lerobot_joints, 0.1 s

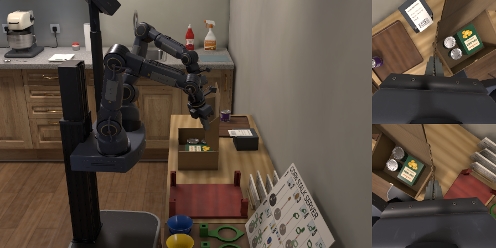R joints -11 14 -16 94 0 56 -49, 499 -242 235, 28 25 -93, 67 -75 0, 2. L joints -3 15 21 103 -26 50 1, 473 101 234, 32 -20 -93, -54 -84 -1, 2. Torso joints 476. Base. Camera 527 -1899 938, -6 92 -39, 100 7 0
{"right_j1.pos": -10.6, "right_j2.pos": 13.6, "right_j3.pos": -15.8, "right_j4.pos": 94.3, "right_j5.pos": -0.1, "right_j6.pos": 55.7, "right_j7.pos": -49.0, "right_grip.pos": 2, "left_j1.pos": -3.2, "left_j2.pos": 15.4, "left_j3.pos": 20.7, "left_j4.pos": 103.0, "left_j5.pos": -25.8, "left_j6.pos": 50.3, "left_j7.pos": 1.2, "left_grip.pos": 2, "t1.pos": 476.0, "forward.pos": 0.0, "left.pos": 0.0, "turn_left.pos": 0.0}

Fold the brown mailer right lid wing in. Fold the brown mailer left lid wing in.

{"right_j1.pos": -15.4, "right_j2.pos": 11.5, "right_j3.pos": -17.3, "right_j4.pos": 98.3, "right_j5.pos": -4.9, "right_j6.pos": 51.9, "right_j7.pos": -34.3, "right_grip.pos": 0, "left_j1.pos": -9.1, "left_j2.pos": 15.5, "left_j3.pos": 18.4, "left_j4.pos": 104.2, "left_j5.pos": -30.7, "left_j6.pos": 50.9, "left_j7.pos": 17.1, "left_grip.pos": 0, "t1.pos": 476.1, "forward.pos": 0.1, "left.pos": 0.1, "turn_left.pos": 0.0}
